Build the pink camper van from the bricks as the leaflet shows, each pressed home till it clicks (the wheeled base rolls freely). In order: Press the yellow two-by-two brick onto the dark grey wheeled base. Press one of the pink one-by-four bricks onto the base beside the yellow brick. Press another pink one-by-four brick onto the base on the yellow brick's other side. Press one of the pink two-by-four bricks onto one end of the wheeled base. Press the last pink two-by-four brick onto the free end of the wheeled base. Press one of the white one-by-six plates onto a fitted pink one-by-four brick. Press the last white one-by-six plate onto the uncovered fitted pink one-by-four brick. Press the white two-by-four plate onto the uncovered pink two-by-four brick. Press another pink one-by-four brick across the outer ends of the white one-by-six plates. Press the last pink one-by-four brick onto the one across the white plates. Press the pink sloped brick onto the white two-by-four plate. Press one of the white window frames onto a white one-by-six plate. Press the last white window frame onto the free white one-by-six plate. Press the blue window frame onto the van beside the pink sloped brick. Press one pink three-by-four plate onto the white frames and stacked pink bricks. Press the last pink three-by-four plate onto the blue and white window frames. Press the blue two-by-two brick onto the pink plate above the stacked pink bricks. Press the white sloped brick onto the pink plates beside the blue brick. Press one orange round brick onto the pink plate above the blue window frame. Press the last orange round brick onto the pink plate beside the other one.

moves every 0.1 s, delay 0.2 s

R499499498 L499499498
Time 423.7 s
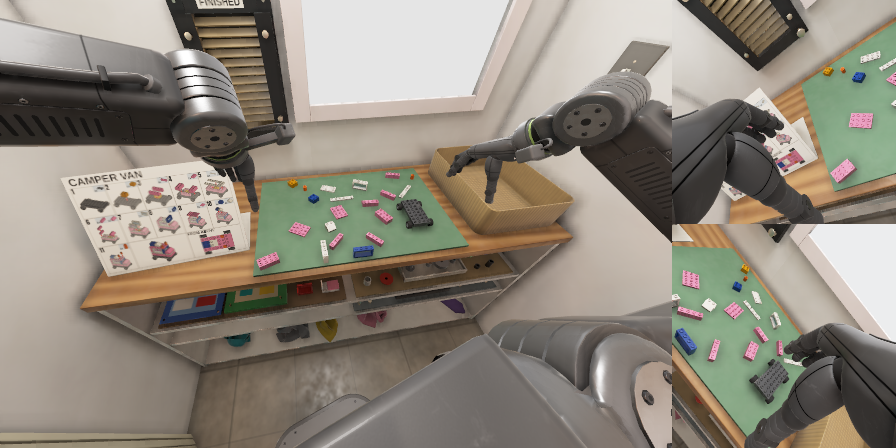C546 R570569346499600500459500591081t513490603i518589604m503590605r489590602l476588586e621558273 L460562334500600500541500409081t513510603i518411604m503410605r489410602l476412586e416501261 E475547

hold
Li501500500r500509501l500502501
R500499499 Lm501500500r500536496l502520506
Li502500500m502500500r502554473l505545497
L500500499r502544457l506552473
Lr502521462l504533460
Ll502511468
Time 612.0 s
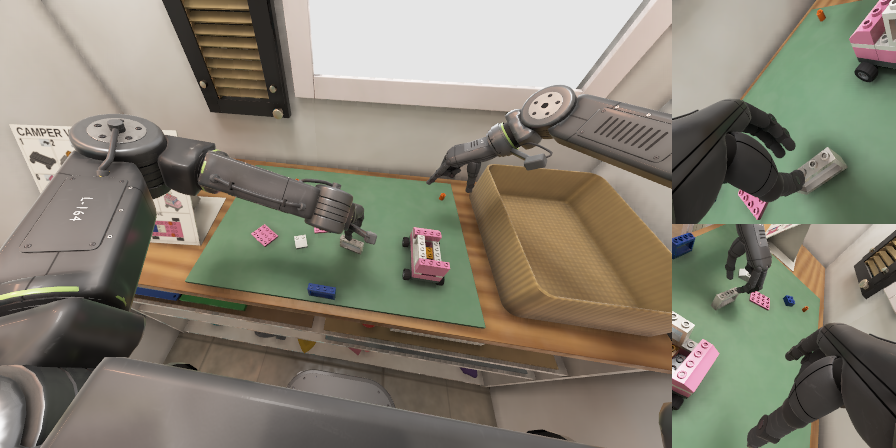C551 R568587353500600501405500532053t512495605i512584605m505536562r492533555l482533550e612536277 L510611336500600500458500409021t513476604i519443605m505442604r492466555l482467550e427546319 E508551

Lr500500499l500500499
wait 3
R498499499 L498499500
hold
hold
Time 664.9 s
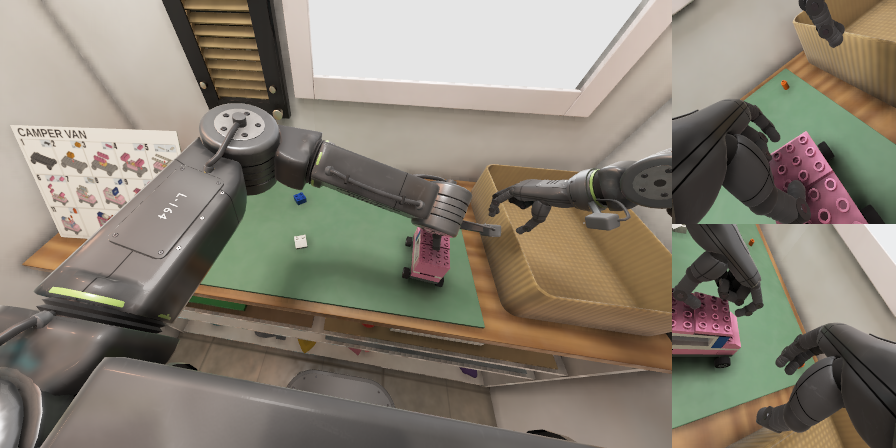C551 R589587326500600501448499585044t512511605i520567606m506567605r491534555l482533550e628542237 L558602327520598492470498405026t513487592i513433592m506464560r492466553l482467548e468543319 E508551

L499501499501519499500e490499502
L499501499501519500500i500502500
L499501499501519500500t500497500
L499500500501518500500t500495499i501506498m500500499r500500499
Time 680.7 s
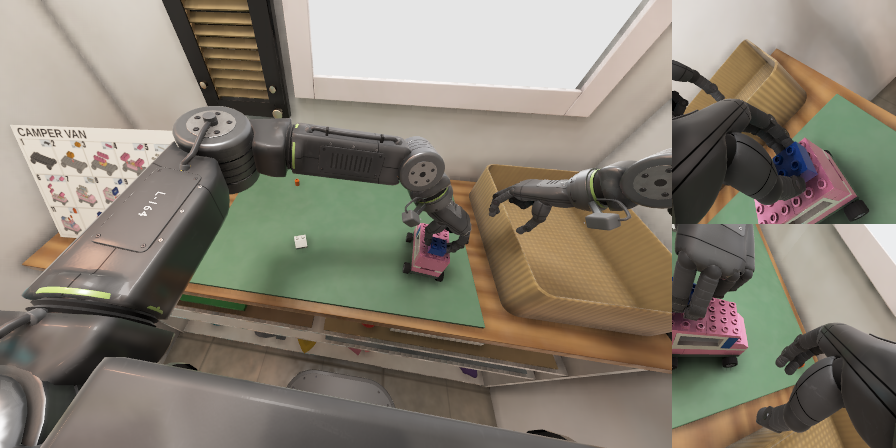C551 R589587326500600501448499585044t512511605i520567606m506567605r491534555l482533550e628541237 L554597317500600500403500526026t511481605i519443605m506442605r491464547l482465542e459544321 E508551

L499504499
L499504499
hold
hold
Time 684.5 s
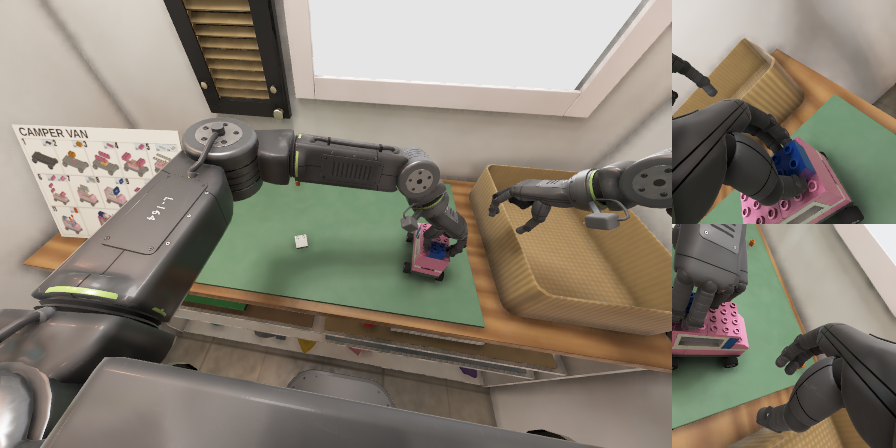C551 R589587326500600501448499585044t512511605i520567606m506567605r491534555l482533550e629542238 L555601317501600496403502525026t512482604i519444605m505443604r491464547l482465542e460548322 E508551

L498499498t500502500i500498500m500498500
L498497498t500503500i500498500m500498500
L497484499t501509500i500491500m500490500r500501503l500501503e499490500
L493472501500499499500t501507500m500491501l500501502e493482500
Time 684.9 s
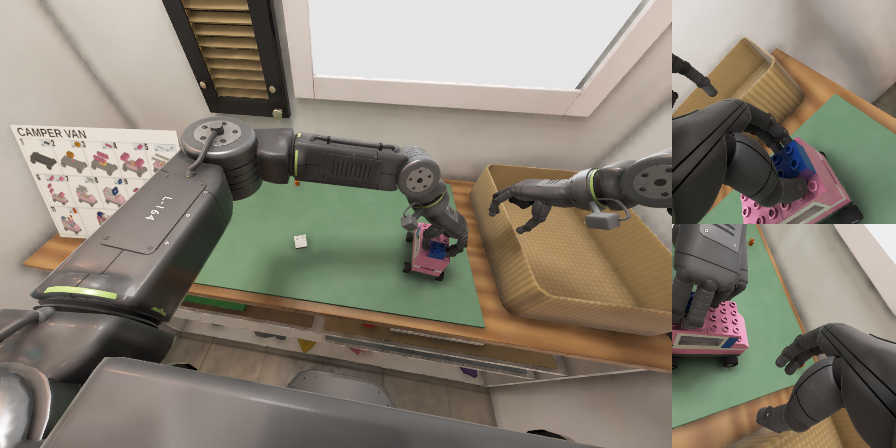C551 R589587326500600501448499585044t512511605i520567606m506567605r491534555l482533550e628542237 L555601316500600496403501525030t512484604i519441605m505441604r491464547l482465542e459548321 E508551

L475472506501496499500t501504500i501494500m500494501r500501506l501502505
L454481512501492500500t500499500r500501504l500501502
L439493516501490500500r500500503l501502503
L432503518500489500500r500500502l501501502e434495495
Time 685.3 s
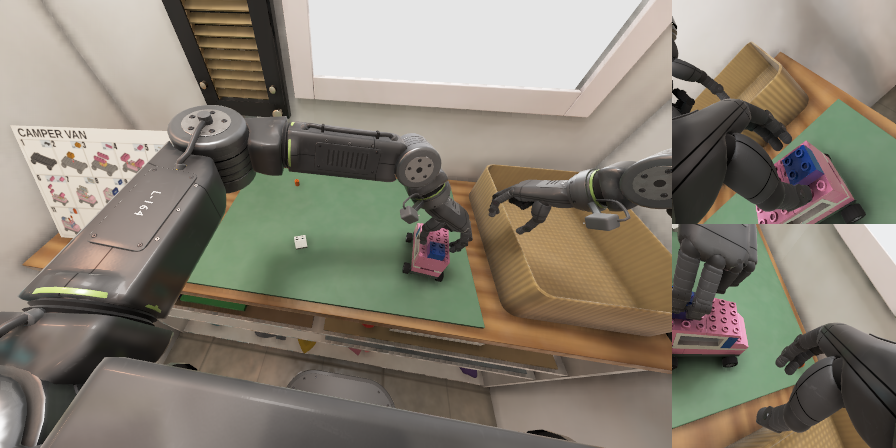C551 R589588326500600501448499585044t512511605i520567606m506567605r491534555l482533550e628542237 L552594317501600496403501524046t513491604i519433605m506432605r491465550l482466545e456543322 E508551

L430510519500489501500l501501502
L431514519500489501500
L432516518501489501500r500500501l500500501
L432518518501488501500e441508479
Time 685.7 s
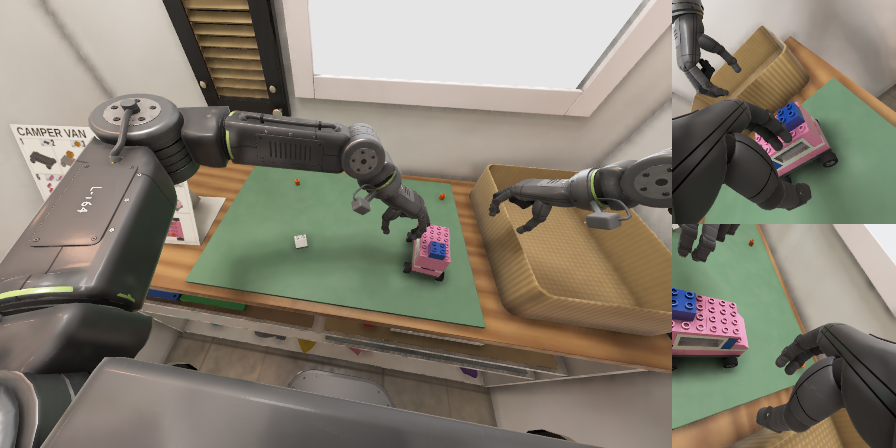C551 R589587326500600501448499585044t512511605i520567606m506567605r491534555l482533550e629542237 L531593323501600498401502512044t513489604i520433605m506432605r491466554l482468549e435540320 E508551

L431521518501488501500e443509475
L432522518501489501500l500499501e449510473
L433524518500489501500e452513471
L436526517500489501500e457514470
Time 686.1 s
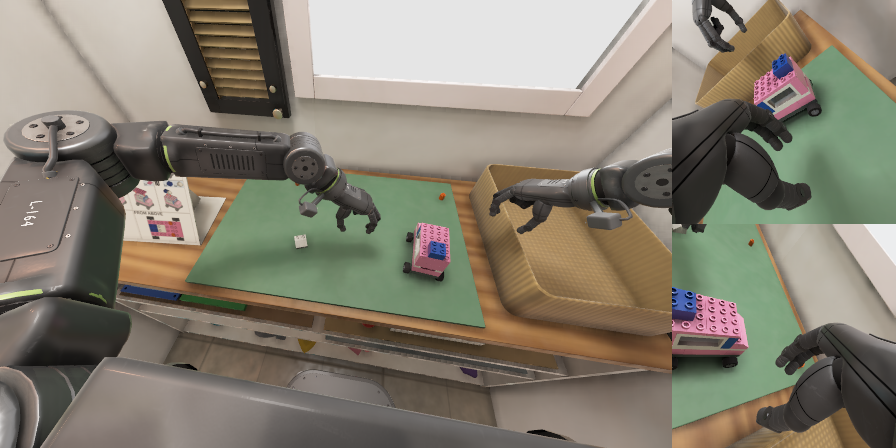C551 R589587326500600501448499585044t512511605i520567606m506567605r491534555l482533550e629542237 L509599330501600499400501498044t513489604i520433605m506432605r491466555l482468549e414543314 E508551

L441527516501490501500e466513473
L449528513501492501500
L461527510501494501500
L473524507500496501500
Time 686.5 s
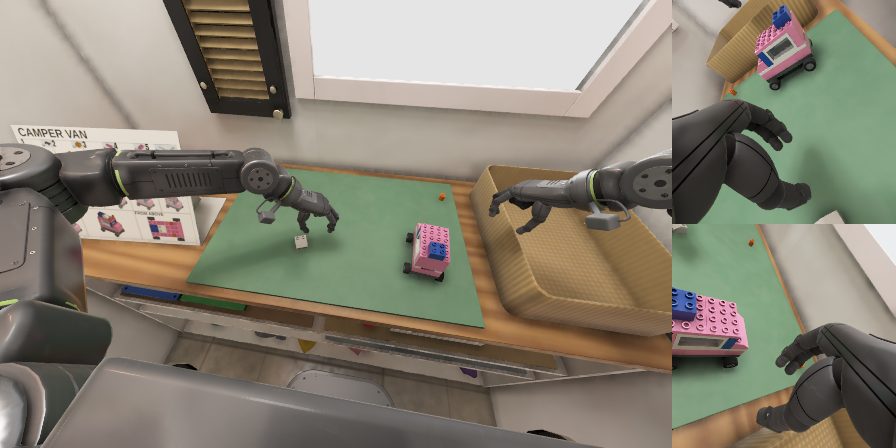C551 R589588326500600501448500585044t512511605i520567606m506567605r491534555l482533550e629542237 L487609337501600500401501485044t513489604i520433605m506432605r491466555l482467550e398548304 E508551

L485516503500497501500
L493508501
hold
hold
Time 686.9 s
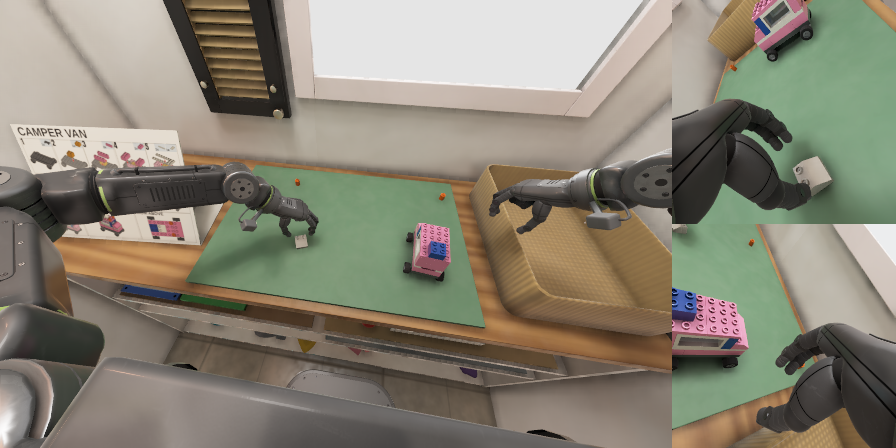C551 R589587326500600501448500585044t512511605i520567606m506567605r491534555l482533550e629542237 L476617340500600500402500479044t513489604i520433605m506432605r491466555l482467550e393551299 E508551

hold
hold
hold
L501499499
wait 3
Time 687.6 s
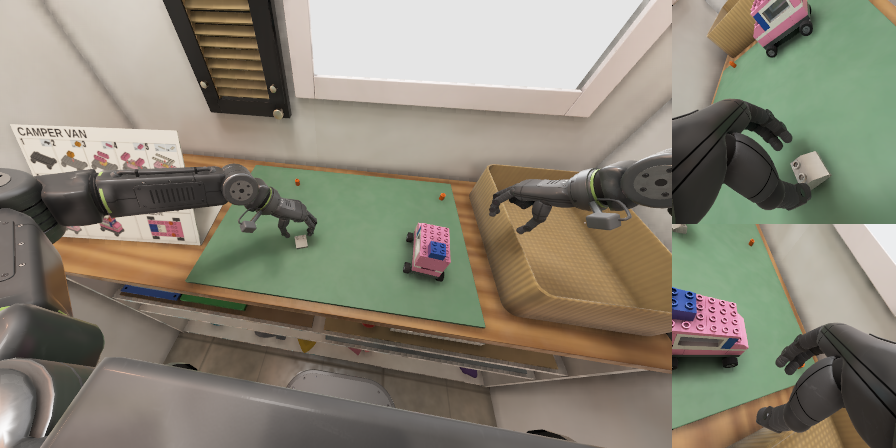C551 R589587326500600501448500585044t512511605i520567606m506567605r491534555l482533550e629542237 L476617340500600500402500478044t513489604i520433605m506432605r491466555l482467550e393551299 E508551

L500508499
L500515499
L500520499
L500519500t500497500i500502500m500503500
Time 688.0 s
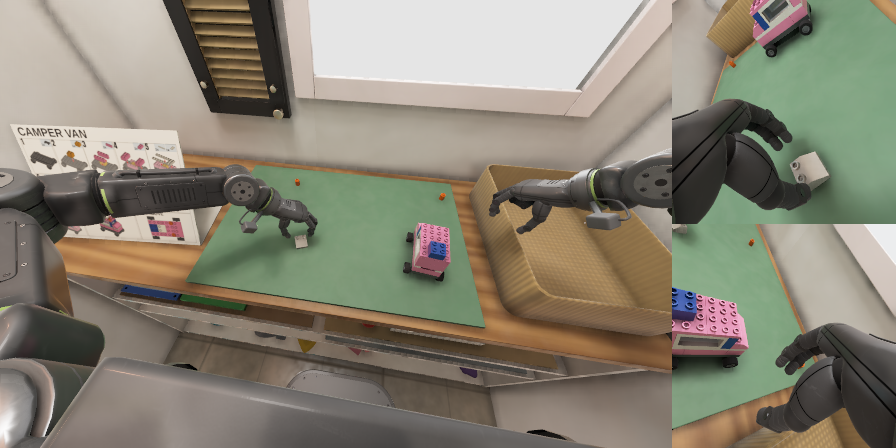C551 R589587326500600501448500585044t512511605i520567606m506567605r491534555l482533550e629542237 L476619340500600500402500478044t513489604i520433605m506432605r491466555l482467550e393552299 E508551

L500515499t500495500i500505500m500505500
L499511499m500505500
L499506499t500496500i500505500m500505500
Lt500496500i500504500m500505500
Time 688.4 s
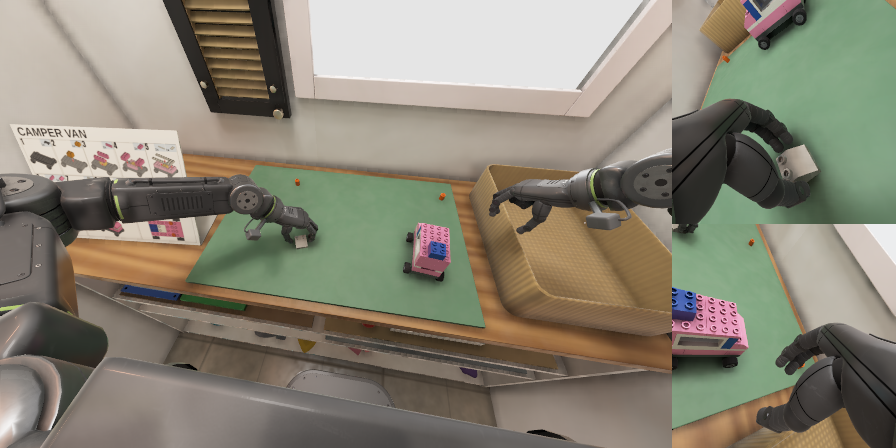C551 R589587326500600501448500585044t512511605i520567606m506567605r491534555l482533550e629542237 L476625340500600500402500478038t513486604i520436605m505436605r491466555l482467550e394554300 E508551

Li500504500m500505500
L500500499t500496500i500504500m500505500
Lt500501500i500504500m499500500
Lt500496499i499501500m500502499
Lt501487497i499504499m500506498r500500498l500500498
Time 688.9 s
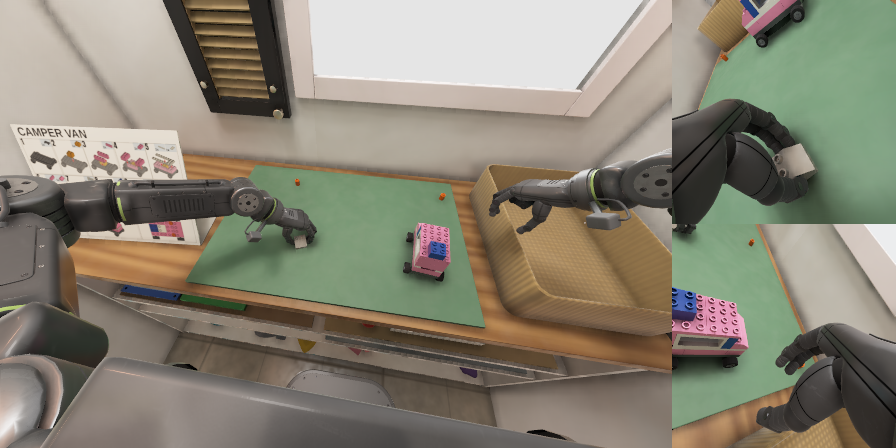C551 R589587326500600501448500585044t512511605i520567606m506567605r491534555l482533550e629542237 L476626340500600500402500478029t513483604i520441605m506441606r491466555l482467550e394555300 E508551

Lt502479495i499507498m500509497
Lt502479495i499508498m500510497r500500498l501500498
L500498499i499510498m499511497r500500498l501499498
L504492498500497500500m499511496r500500498
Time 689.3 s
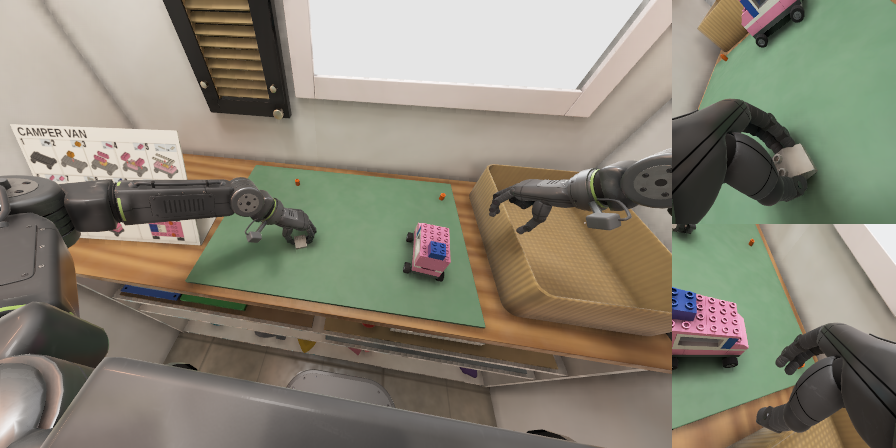C551 R589587326500600501448500585044t512511605i520567606m506567605r491534555l482533550e629542237 L476626340500600500402500478027t513481604i520442605m505442605r491466553l482467549e395555300 E508551

L509486497500492500500r500500498l500500498
L517483494500485500500t501480494r500500498l500500498
L526484491500477500500
L535487489500471500500r500500498l500500498
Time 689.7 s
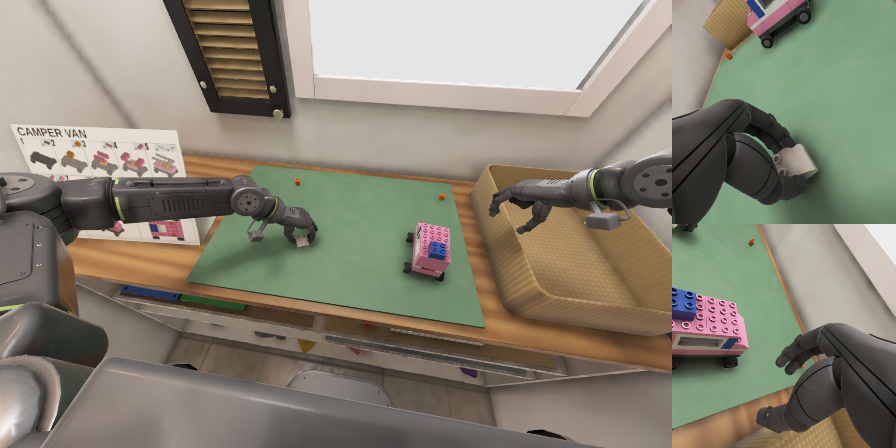C551 R589587326500600501448500585044t512511605i520567606m506567605r491534555l482533550e629542237 L478623339500600500404500473026t513481604i520442605m505442605r491466551l482466546e395554300 E508551

L541490487500466500500
L544494487501462499500r500499498l500499498e533516525
L545496488502460498500e543520528
L545499488502460498500e554521530
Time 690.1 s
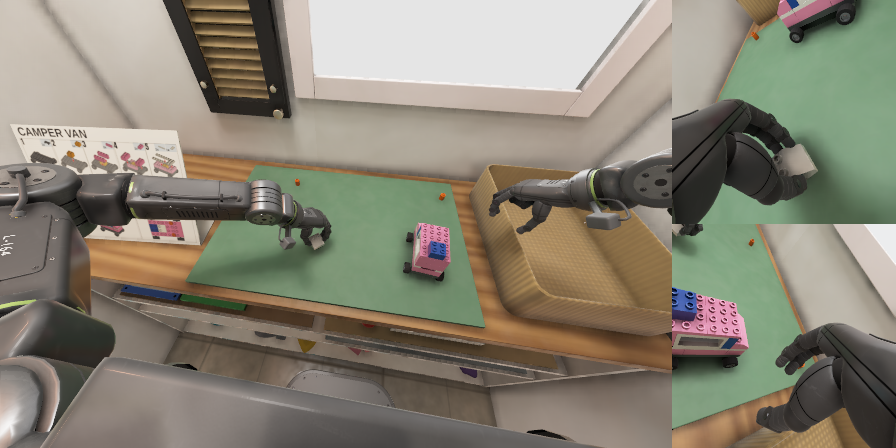C551 R589587326500600501448500585044t512511605i520567606m506567605r491534555l482533550e629542237 L489620336498600499418498443026t513481604i520442605m505442605r492466549l482466544e399554304 E508551

L545501487501461498500e564517530
L542504487501464499500r500499499e568507528
L539506488501467499500e570492525
L531509490501473500500e568481519
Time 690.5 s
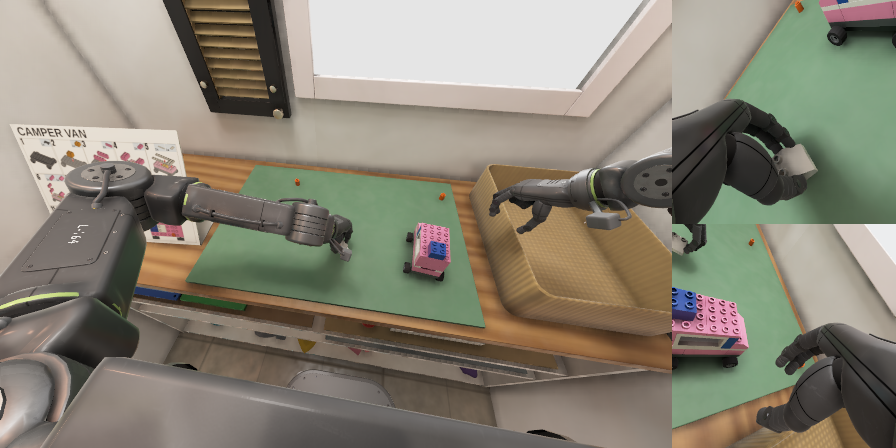C551 R589587326500600501448500585044t512511605i520567606m506567605r491534555l482533550e629542237 L505620332500600500452500412026t513481604i520442605m505442605r492465548l482465543e416560314 E508551

L523510493500479500500e558473513
L513509496500487500500e539478507
L505507498e523483503
L500505499e512490501
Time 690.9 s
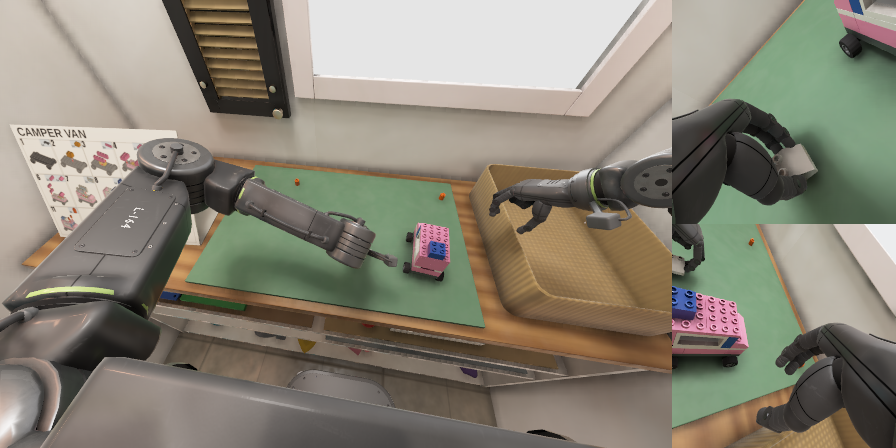C551 R589587326500600501448500585044t512511605i520567606m506567605r491534555l482533550e628542237 L515623329500600500481500402026t513481604i520442605m505442605r492464547l482465543e438556321 E508551

L499505499e507490501
L499505499e507492501
L499504499e506494500
L499503499e505497500
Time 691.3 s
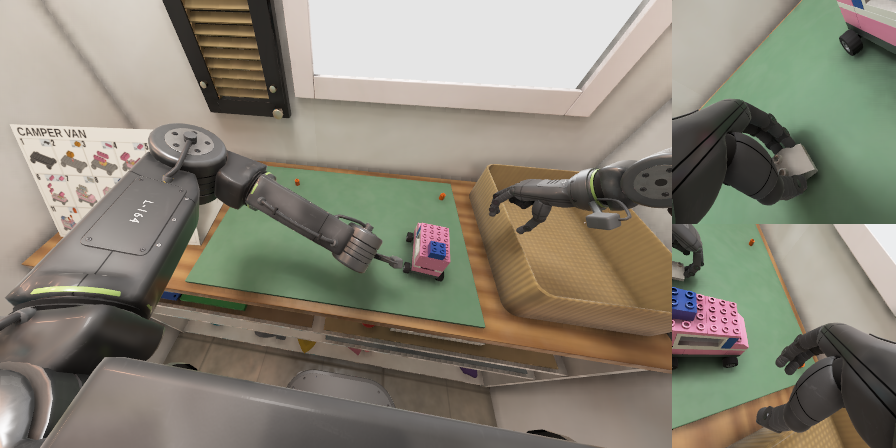C551 R589587326500600501448500585044t512511605i520567606m506567605r491534555l482533550e629542237 L516625328500600500484500401026t513481604i520442605m505442605r492464547l482465543e445551322 E508551

hold
hold
hold
Lt500485496i499507498m500508497
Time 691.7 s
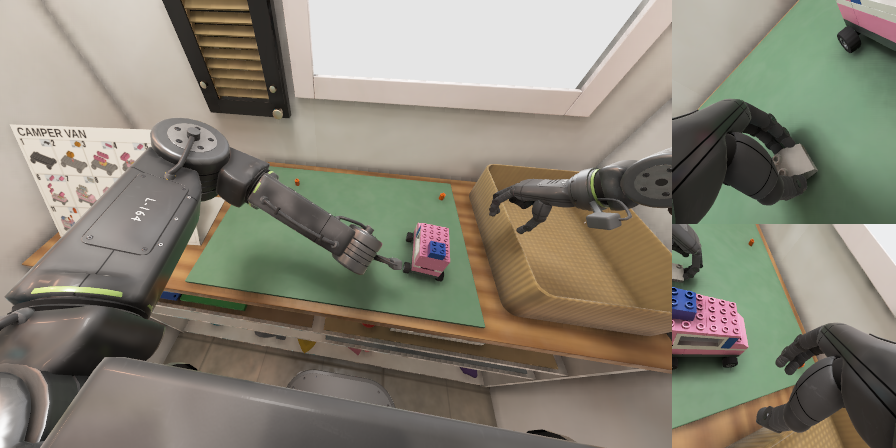C551 R589587326500600501448499585044t512511605i520567606m506567605r491534555l482533550e628542237 L516626328500600500484500401026t513481604i520442605m505442605r492464547l482465543e446549322 E508551

Lt500495499i500502499m500503499
L499499500t500501500i500499500m500499500e503493500
Lt500501500i500499500m500499500
Lt500501500i500498500m500498500
Lt500502500i500497500m500498500
Lt500505500i500494500m500494500r500501501l500500501
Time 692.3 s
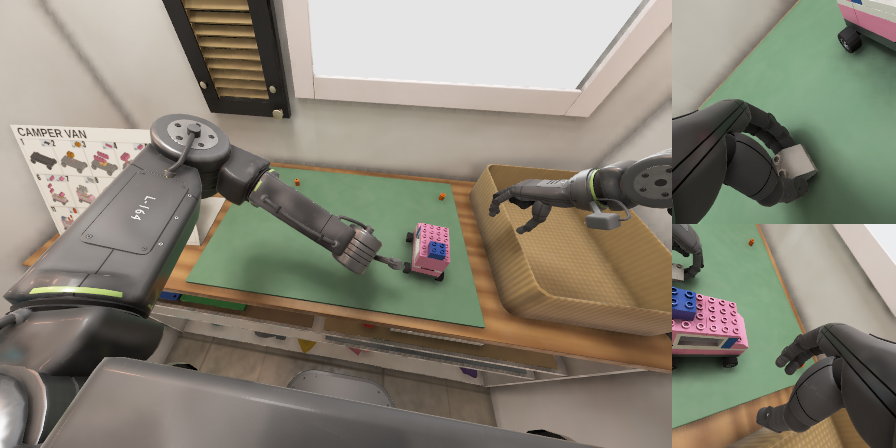C551 R589587326500600501448499585044t512511605i520567606m506567605r491534555l482533550e628542237 L516626329500600500484500401030t512484604i520441605m505441605r492464547l482465543e447548322 E508551

Lt500506500i500493500m500493500r500501504l500501503
Lt500504500m500494500r500501503
Lr500501505l501501504
R497498499 Lr500501504l501501503
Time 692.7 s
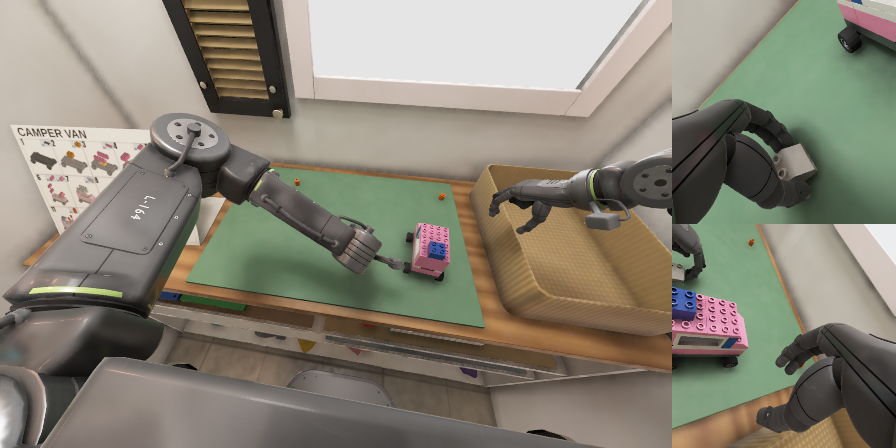C551 R589587326500600501448500585044t512511605i520567606m506567605r491534555l482533550e628542237 L516626329500600500484500401041t512488604i520434605m505434605r492465550l482466545e447547322 E508551

R490494499500503500500 L499499499r500501504l501501503e502496500
R480489500500505500500 Lr500500502e503493500
R465491500500509500500
R452497501500513500500 L498497499r500500501l500500501
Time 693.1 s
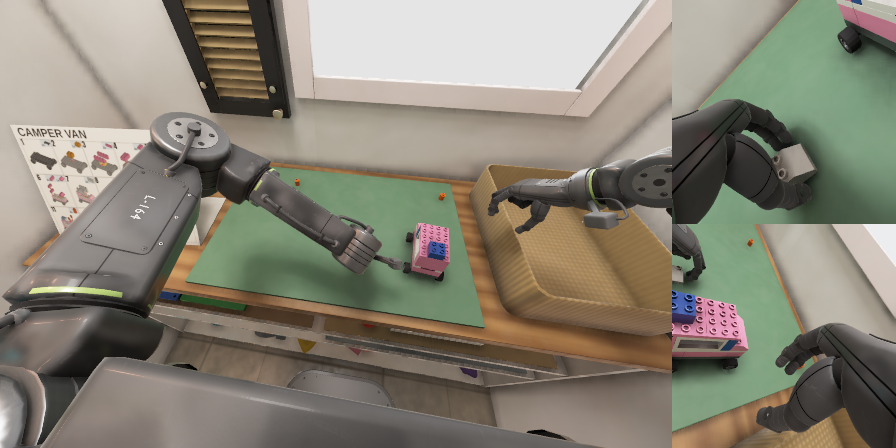C551 R588587326500600500449500586044t512511605i520567606m506567605r491534555l482533550e628541237 L516626328500600500484500401044t512489604i520433605m505433605r492466554l482467549e447547322 E508551

R442504501500516500500 L498484500e504478498
R436510501500517500500 L495471504e499465496
R434513501501518501500e479475553 L485467520500502500500e481464494
R433516500501518501500e471477560 L474472536500504500500e461479494
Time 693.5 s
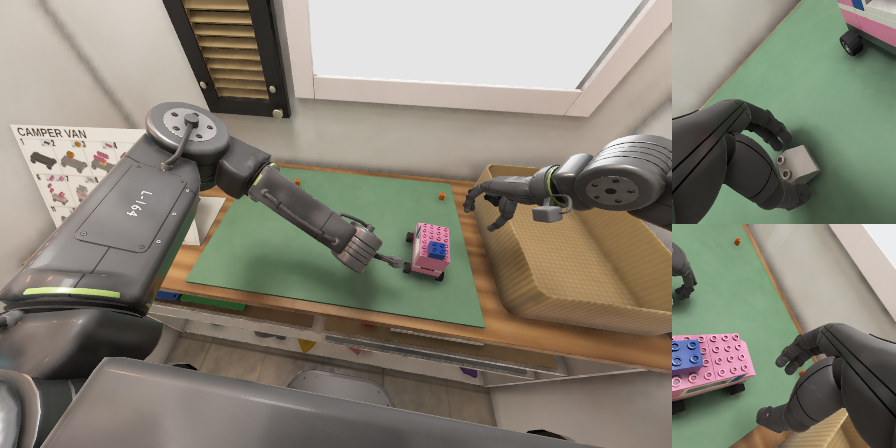C551 R572586327501600500463500593044t512511605i520567606m506567605r491534555l482533550e627537244 L516623329500600500484500401044t512489604i520433605m505433605r492466555l482467550e448544322 E508551

R433519501501518501500e463482566 L465482550500505500500
R433521502501518501500e456489569 L460490556500506500500
R435523502501518501500e448496569 L459495558501506500500
R437524501501518501500e440504567 L459497558501506500500
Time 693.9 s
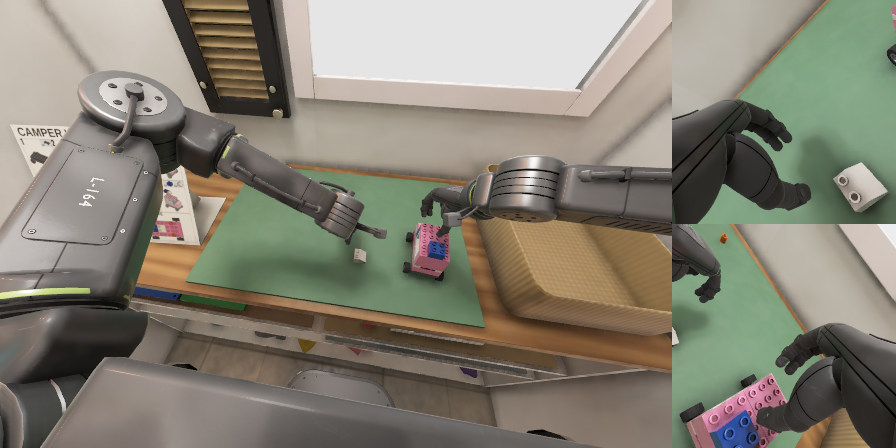C551 R549592327501600500483500599044t512511605i520567606m506567605r491534555l482533550e618529264 L508615341500600500480500402044t512489604i520433605m505433605r492466556l482467550e438534320 E508551

R438528500500518501500e433503562 L459499558501506500500e468509492
R441531500500516501500e425498553 L459500558501506499500e471515494
R451535500501513501500e431498541 L458502558501506499500
R464536500501510501500e445509530 L458502559501506500500e487515497
